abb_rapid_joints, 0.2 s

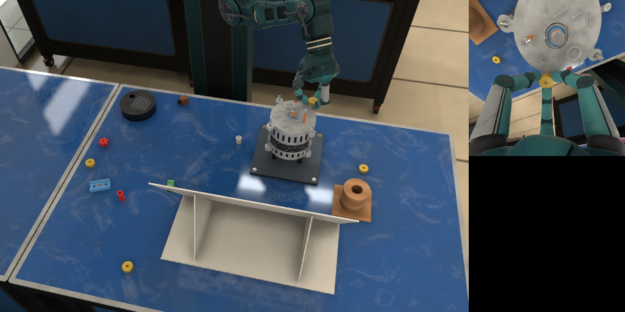R joints -58 22 98 -16 -83 -159, 353 384 177, 0 0 -100, -83 -55 0, 21, tips 0 -20 152, 15 9 152, -16 9 151. Torso joints 776. Base. Camera 1214 387 981, -61 -16 -78, -24 97 -1
MoveAbsJ [-58.2,22.4,97.5,-15.7,-83.0,-158.7], vmax, fine, tool0;
g_MoveTo 20.8;
Set_thumb [0.0,-19.9,151.6];
Set_index [15.4,8.9,151.6];
Set_middle [-16.0,9.3,151.4];
Set_torso [775.9];
Set_base [0.0,0.0,0.0];

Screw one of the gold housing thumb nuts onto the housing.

MoveAbsJ [-61.6,25.7,91.8,-32.0,-92.0,-133.0], vmax, fine, tool0;
g_MoveTo 6.1;
Set_thumb [0.0,-15.7,149.6];
Set_index [9.4,5.9,148.6];
Set_middle [-10.0,6.3,148.5];
